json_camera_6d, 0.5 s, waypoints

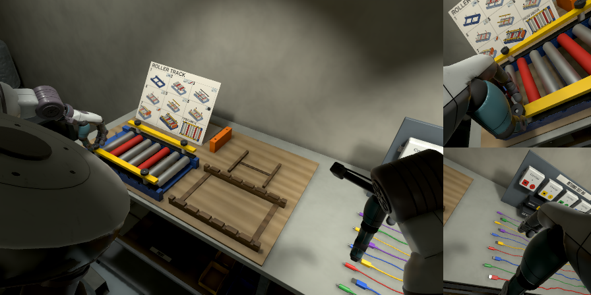R 314 177 595, -6 81 59, 72 -38 59, 119, tips 21 -14 152, 30 130 154, 6 130 155. L -488 -14 1107, -5 81 59, -46 50 -73, 25, tips 22 -34 153, 30 -82 154, 6 -77 155. Base. Camera 795, 6 -81 -59
{"right": {"position": [0.314, 0.177, 0.595], "rotation": [-0.696, -0.455, 0.555, 0.716, -0.379, 0.587], "gripper": 0.119, "thumb": [0.021, -0.014, 0.152], "index": [0.030, 0.130, 0.154], "middle": [0.006, 0.130, 0.155]}, "left": {"position": [-0.488, -0.014, 1.107], "rotation": [0.888, 0.306, -0.345, -0.458, 0.505, -0.732], "gripper": 0.025, "thumb": [0.022, -0.034, 0.153], "index": [0.030, -0.082, 0.154], "middle": [0.006, -0.077, 0.155]}, "base": [0.000, 0.000, 0.000]}

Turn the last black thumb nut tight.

{"right": {"position": [0.314, 0.177, 0.595], "rotation": [-0.696, -0.455, 0.555, 0.716, -0.379, 0.587], "gripper": 0.119, "thumb": [0.021, -0.014, 0.152], "index": [0.030, 0.130, 0.154], "middle": [0.006, 0.130, 0.155]}, "left": {"position": [-0.489, -0.013, 1.106], "rotation": [0.820, 0.369, -0.438, -0.570, 0.452, -0.686], "gripper": 0.004, "thumb": [0.023, -0.054, 0.147], "index": [0.030, -0.068, 0.151], "middle": [0.007, -0.068, 0.151]}, "base": [0.000, 0.000, 0.000]}
